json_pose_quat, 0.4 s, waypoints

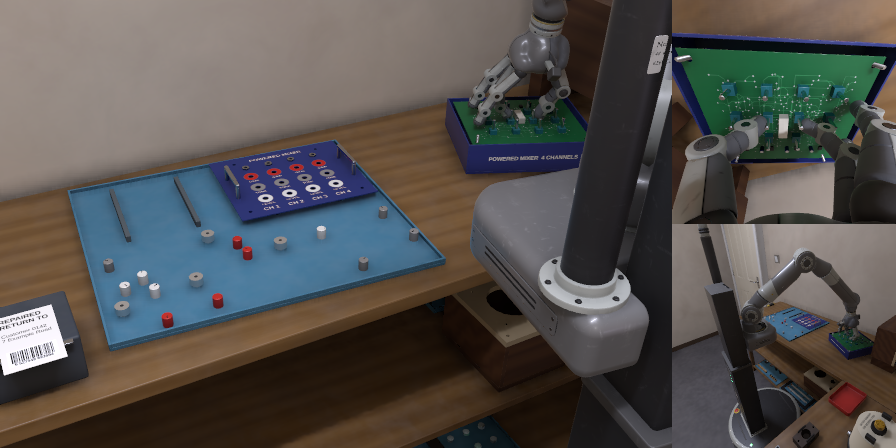R 660 -227 893, 17 0 -98, 27 96 5, 44, tips 0 -35 175, 30 94 176, 0 33 178, -30 95 176. Base. Camera -567 599 1549, 79 -28 -55, -33 -94 0
{"arm": {"position": [0.660, -0.227, 0.893], "rotation": [0.087, 0.138, 0.987, 0.012], "gripper": 0.044, "thumb": [0.000, -0.035, 0.175], "index": [0.030, 0.094, 0.176], "middle": [0.000, 0.033, 0.178], "ring": [-0.030, 0.095, 0.176]}, "base": [0.000, 0.000, 0.000]}

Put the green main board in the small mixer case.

{"arm": {"position": [0.659, -0.227, 0.884], "gripper": 0.030, "thumb": [0.000, -0.002, 0.162], "middle": [0.000, -0.017, 0.153]}}
